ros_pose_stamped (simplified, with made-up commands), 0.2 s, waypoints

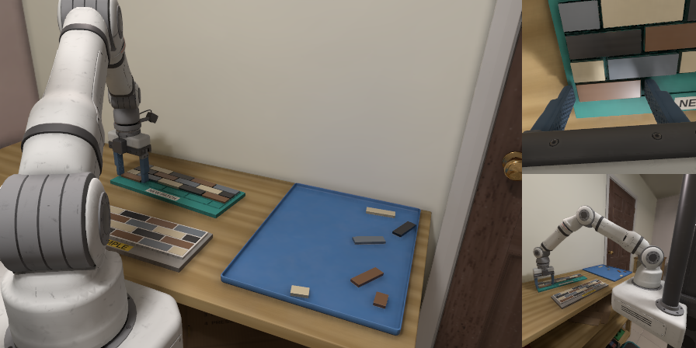R 618 350 26, 0 0 -100, -10 -100 0, 80. Base. Camera -263 -399 549, 84 34 -42, 39 -92 4
pose: {position: {x: 0.6184, y: 0.3495, z: 0.0264}, orientation: {x: 0.999, y: -0.048, z: 0.001, w: 0.001}}
gripper: {position: 0.0800}
base: {forward: 0.0000, left: 0.0000, turn_left: 0.000}

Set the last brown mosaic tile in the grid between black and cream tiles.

pose: {position: {x: 0.6184, y: 0.3486, z: 0.0371}, orientation: {x: 0.999, y: -0.048, z: 0.002, w: 0.001}}
base: {forward: -0.0001, left: 0.0000, turn_left: 0.001}
